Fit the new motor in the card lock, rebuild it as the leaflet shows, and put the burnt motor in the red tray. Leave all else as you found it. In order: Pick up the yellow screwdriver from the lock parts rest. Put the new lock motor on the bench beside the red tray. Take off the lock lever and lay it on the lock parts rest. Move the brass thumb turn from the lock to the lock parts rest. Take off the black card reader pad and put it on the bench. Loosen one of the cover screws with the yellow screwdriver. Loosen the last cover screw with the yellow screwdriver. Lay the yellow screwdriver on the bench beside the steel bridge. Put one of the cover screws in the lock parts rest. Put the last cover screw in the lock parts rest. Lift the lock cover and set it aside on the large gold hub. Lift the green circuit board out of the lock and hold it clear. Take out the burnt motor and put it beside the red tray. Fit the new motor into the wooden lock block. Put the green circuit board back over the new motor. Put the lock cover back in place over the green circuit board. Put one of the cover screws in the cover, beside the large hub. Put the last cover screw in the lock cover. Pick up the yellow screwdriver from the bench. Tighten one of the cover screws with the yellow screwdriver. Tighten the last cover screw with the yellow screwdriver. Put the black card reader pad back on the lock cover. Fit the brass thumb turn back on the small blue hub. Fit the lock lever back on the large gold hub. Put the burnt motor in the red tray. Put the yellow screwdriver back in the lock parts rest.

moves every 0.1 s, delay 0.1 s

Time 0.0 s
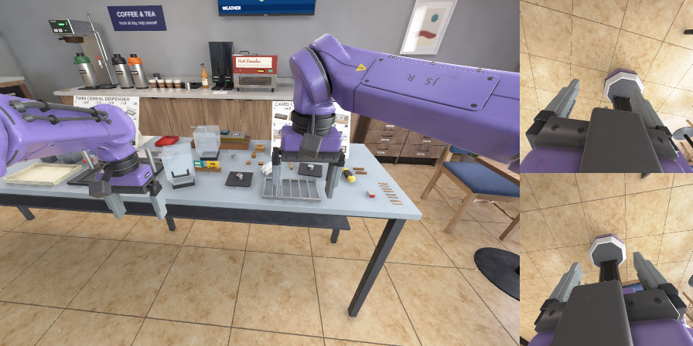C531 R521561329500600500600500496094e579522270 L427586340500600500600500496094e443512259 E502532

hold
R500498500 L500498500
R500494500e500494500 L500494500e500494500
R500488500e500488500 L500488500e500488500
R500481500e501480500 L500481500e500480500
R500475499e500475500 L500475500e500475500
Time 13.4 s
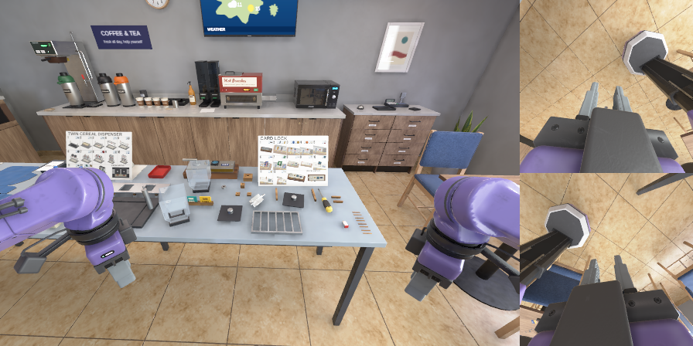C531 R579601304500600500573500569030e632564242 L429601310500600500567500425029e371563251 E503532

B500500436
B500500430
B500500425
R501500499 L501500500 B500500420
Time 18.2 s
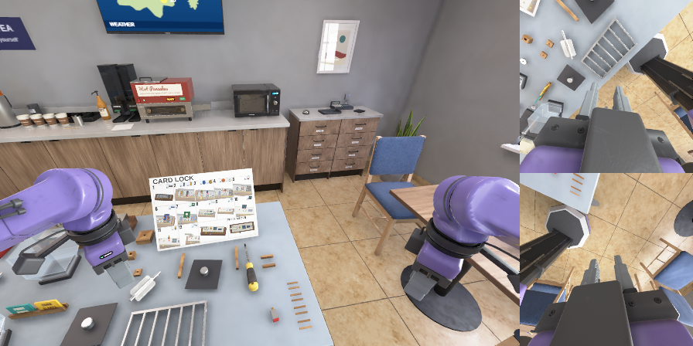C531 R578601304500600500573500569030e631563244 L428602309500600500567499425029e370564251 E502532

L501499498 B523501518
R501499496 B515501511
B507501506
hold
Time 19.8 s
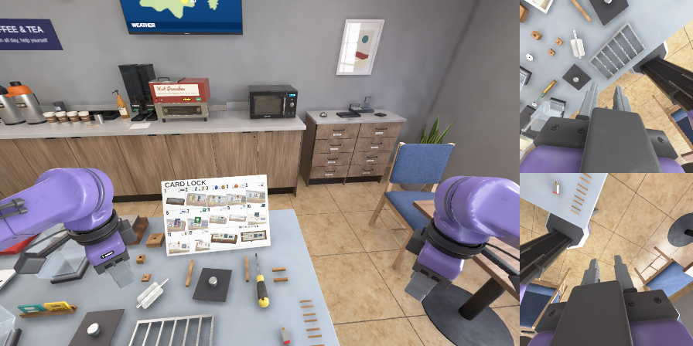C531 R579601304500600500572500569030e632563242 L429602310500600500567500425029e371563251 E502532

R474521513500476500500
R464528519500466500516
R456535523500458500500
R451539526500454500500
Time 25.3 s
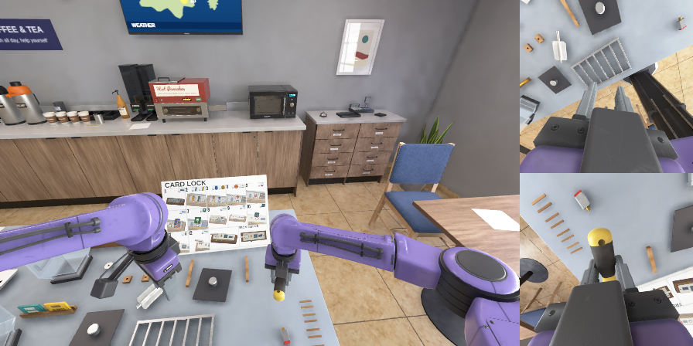C531 R518650336499600502403499523032e588581295 L450616310499600499583500444035e378555264 E502532

R552458471499534499500e549469469 L561542499501479499500
R552458471498534500500 L561542499501479499500
R552459471498534500500 L562542499501480499500
R552458472499534500500 L562542499501480499500e560502544
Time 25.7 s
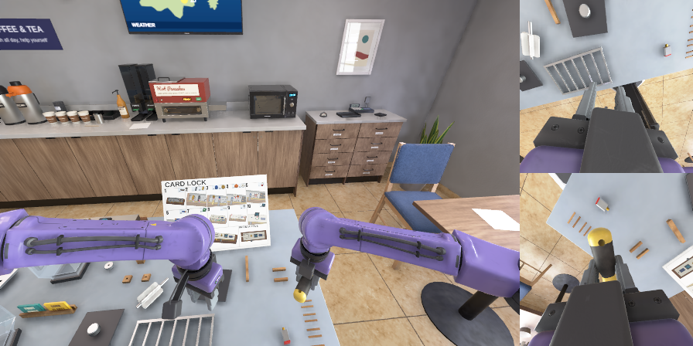C531 R535636327500600502418499557032e605571286 L470629310499600500594501465035e393550280 E503532

R552458472499534500500 L562542499501480499500
R552458472499534500500 L562542499500479498500
R551458471499535500500e534490449 L562542499500479498500e566514530
R551458471499535500500 L562541499501479499500e567518525
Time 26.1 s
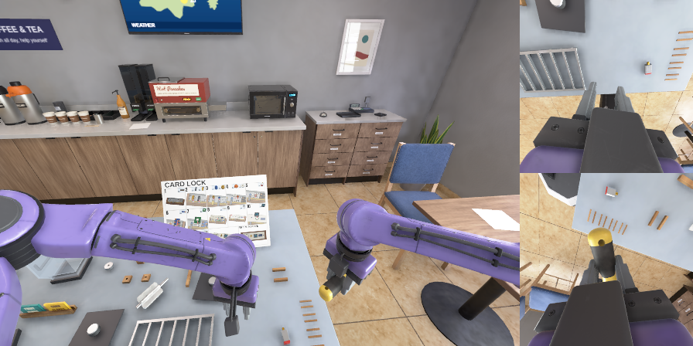C531 R553621317499600501448498586032e621563267 L491645311499600499599501490035e419551296 E502532

R552459471499534499500 L562541499501479499500e568522520
R551460472499533499500 L560541499501480499500e566524514
R549461474499532499500 L557541500501481499500e562527509
R542466477499528500500 L547537500501484499500
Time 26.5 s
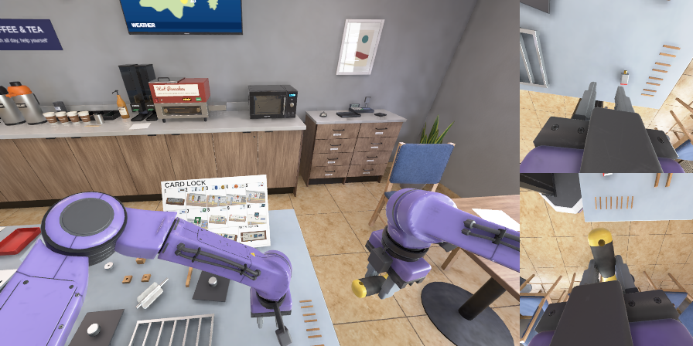C531 R569608309500600502483498599032e629564250 L510658311499600499599501512035e440559302 E502532

R532473482499522500500 L532532500
R521482488499514500500 L517524500501494499500
hold
R504496497
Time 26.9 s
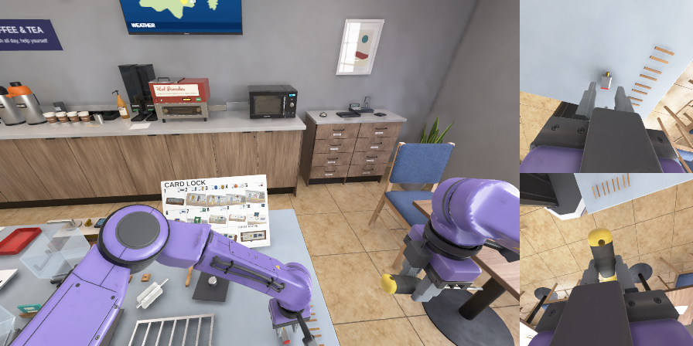C531 R578601304499600501502499600032e632566242 L518667311499600500598501522035e450564303 E502532

L500502501500500499500
hold
hold
R500500500500501500500 L499505501
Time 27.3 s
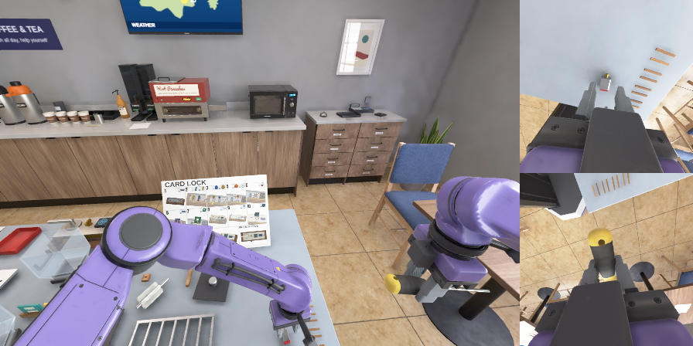C531 R578601304500600501503499600032e632566242 L519667311500600500598500522035e450565302 E502532

L497510503500501500500
L497516503
L498520502e503515502
L499520501e503516502
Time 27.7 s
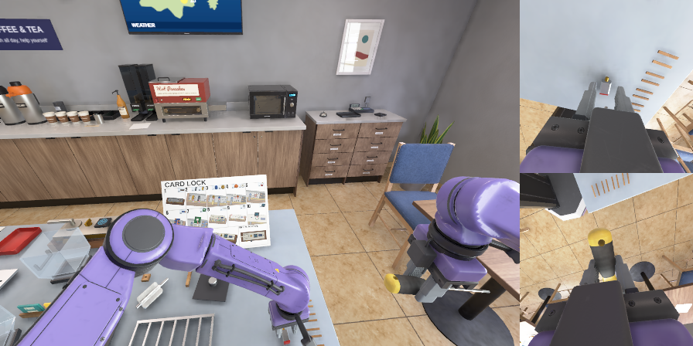C531 R578601304500600501504499600032e632566242 L518671311500600500598500521035e450568303 E502532

L499518500
L500511500
L500506500
hold
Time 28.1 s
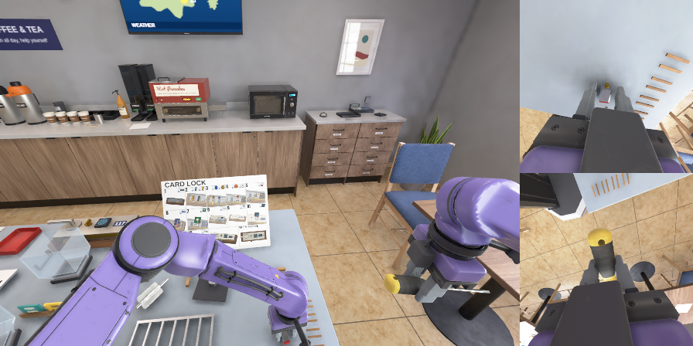C531 R578601304500600501504499600032e632566242 L518676312500600500598500521035e451571303 E502532

R500499500
hold
L499500500500500500464
hold
hold
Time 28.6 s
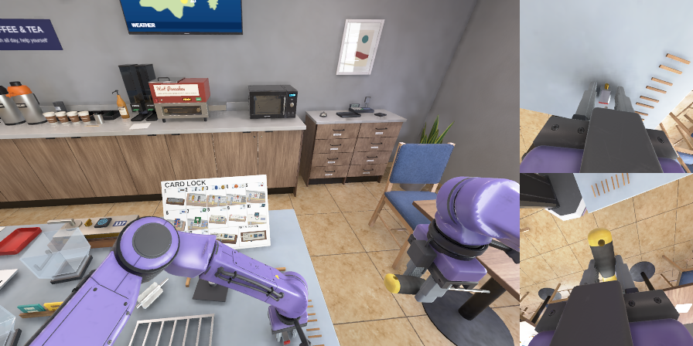C531 R578601304500600501504499600032e632566242 L518676312500600500598500521019e451571303 E502532

hold
L500495500
L500487500
L498473500500501500500
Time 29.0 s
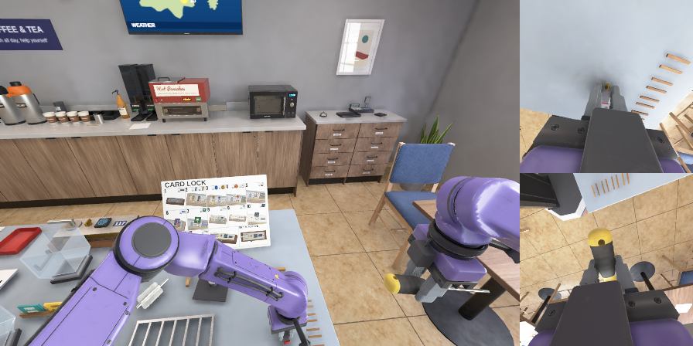C531 R578601304500600501504499600032e632566242 L518676312500600500598500521019e451571303 E502532

L493459500500502500500e483473498
L482451499500506500500e470469497
L466451499500511500500e456469496
L452454498499516500500e444471493
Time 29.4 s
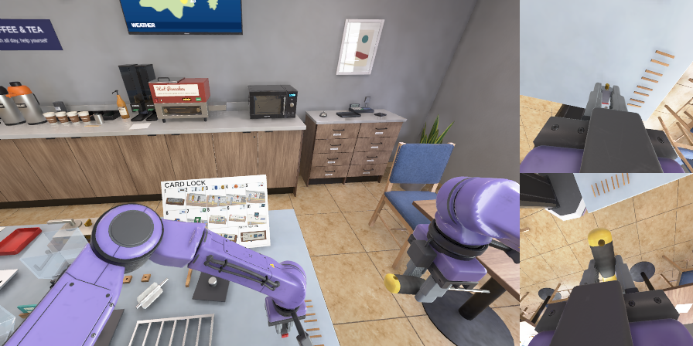C531 R578601304500600501504499600032e632566242 L515663312500600500598500517019e446564303 E502532

L444457499499519501500e438473489
L441458499499520501500e435477484
L440459498500520501500e434479478
L440459498500520501500e435485474
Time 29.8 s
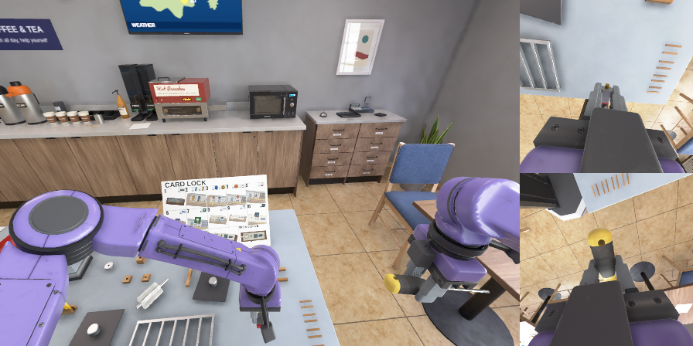C531 R579601304500600501504499600032e632566242 L498649311501600500600499497019e428555300 E502532

L440460498500520501500e435488469
L440460498499520501500e437493465
L440460498499520501500e438496460
L440459498499520501500e442501457
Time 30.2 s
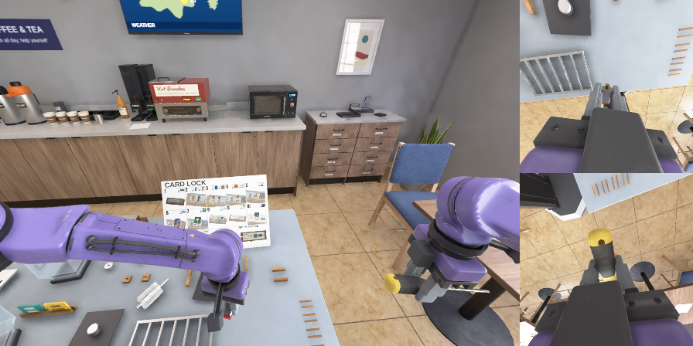C531 R578601304500600501504499600032e632566242 L476635311501600501596499473019e401550287 E502532

L440459499499520501500e446505454
L440459499499520501500e450509452
L440460498499520501500e455514452
L440460498500520501500
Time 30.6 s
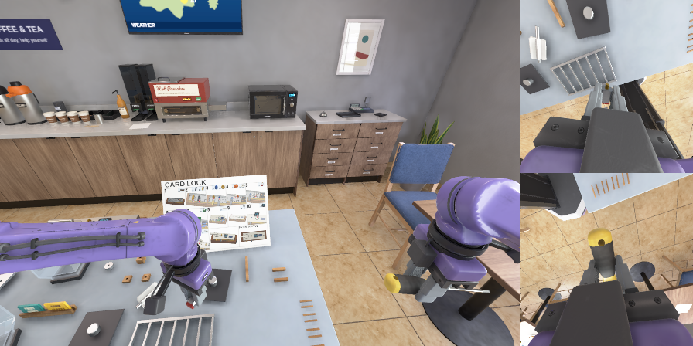C531 R578601304500600501504499600032e632566242 L458621311501600500588499453019e384552271 E502532

L440460498500520501500
L442461499500520501500
L444462499499519501500
L451467499499517502500
